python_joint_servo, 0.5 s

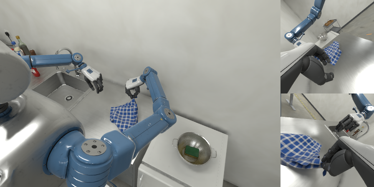R joints 59 16 -63 59 95 -80 -83, 772 -2 186, -1 5 -100, -41 91 5, 0, tips 21 48 175, 33 65 176, 8 66 177, -15 61 80, -31 59 72. L joints 63 58 -80 91 123 -61 -80, 660 271 232, -3 -17 -98, 9 98 -18, 43, tips 21 -34 177, 34 -99 178, 9 -99 178, -14 -57 94, -30 -56 84. Torso joints 636. Camera -10 -437 1149, 63 29 -72, 45 -89 3
right.servo_j([1.031, 0.280, -1.100, 1.028, 1.663, -1.399, -1.444])
right.gripper.move(0.000)
right.move_thumb(0.021, 0.048, 0.175)
right.move_index(0.033, 0.065, 0.176)
right.move_middle(0.008, 0.066, 0.177)
right.move_ring(-0.015, 0.061, 0.080)
right.move_little(-0.031, 0.059, 0.072)
left.servo_j([1.091, 1.009, -1.388, 1.581, 2.145, -1.068, -1.395])
left.gripper.move(0.043)
left.move_thumb(0.021, -0.034, 0.177)
left.move_index(0.034, -0.099, 0.178)
left.move_middle(0.009, -0.099, 0.178)
left.move_ring(-0.014, -0.057, 0.094)
left.move_little(-0.030, -0.056, 0.084)
torso.move(0.636)

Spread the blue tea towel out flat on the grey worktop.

right.servo_j([1.028, 0.337, -1.066, 1.133, 1.692, -1.384, -1.330])
right.move_thumb(0.024, 0.076, 0.165)
right.move_index(0.029, 0.054, 0.171)
right.move_middle(0.007, 0.054, 0.169)
right.move_ring(-0.015, 0.062, 0.079)
right.move_little(-0.030, 0.059, 0.073)
left.servo_j([1.092, 1.009, -1.388, 1.580, 2.145, -1.070, -1.395])
left.move_thumb(0.022, -0.034, 0.177)
left.move_middle(0.009, -0.099, 0.177)
left.move_ring(-0.014, -0.058, 0.093)
torso.move(0.635)
